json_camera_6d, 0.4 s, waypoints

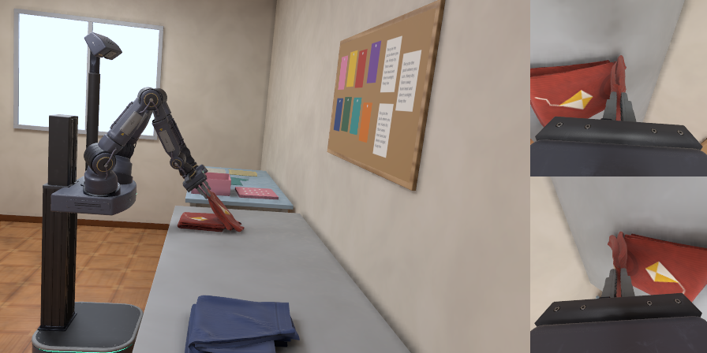R -282 92 2150, 56 75 36, -81 59 3, 7. L -299 65 2307, 59 80 2, 81 -59 -3, 7. Base. Camera 642, 10 -98 -16
{"right": {"position": [-0.282, 0.092, 2.150], "rotation": [0.196, 0.307, -0.931, -0.806, 0.591, 0.025], "gripper": 0.007}, "left": {"position": [-0.299, 0.065, 2.307], "rotation": [0.008, -0.035, 0.999, 0.805, -0.592, -0.027], "gripper": 0.007}, "base": [0.000, 0.000, 0.000]}

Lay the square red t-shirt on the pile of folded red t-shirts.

{"right": {"position": [-0.385, 0.162, 2.152], "rotation": [0.212, 0.294, -0.932, -0.732, 0.680, 0.048], "gripper": 0.007}, "left": {"position": [-0.402, 0.134, 2.308], "rotation": [0.021, -0.051, 0.999, 0.732, -0.679, -0.050], "gripper": 0.007}, "base": [0.000, 0.000, 0.000]}
